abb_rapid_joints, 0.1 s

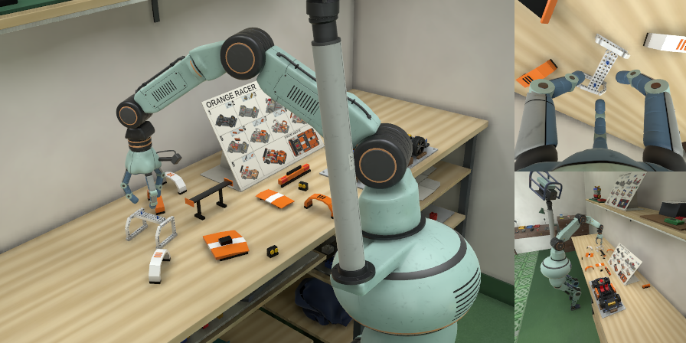R joints -23 42 74 -4 56 -75, 540 242 124, -1 1 -100, -18 98 1, 54, tips 0 -35 147, 30 17 146, -30 17 146. Torso joints 261. Base. Camera -696 1075 928, 63 -64 -45, -73 -68 -5
MoveAbsJ [-23.3,42.1,73.8,-3.5,56.5,-75.2], vmax, fine, tool0;
g_MoveTo 53.6;
Set_thumb [0.0,-34.6,147.0];
Set_index [30.1,17.3,146.3];
Set_middle [-30.4,17.3,146.5];
Set_torso [260.7];
Set_base [0.0,0.0,0.0];

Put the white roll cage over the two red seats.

MoveAbsJ [-24.0,43.8,72.7,-3.8,55.9,-77.4], vmax, fine, tool0;
Set_thumb [0.0,-34.6,146.5];
Set_index [30.2,17.2,146.2];
Set_middle [-30.6,17.3,146.4];
Set_base [0.0,0.1,0.0];
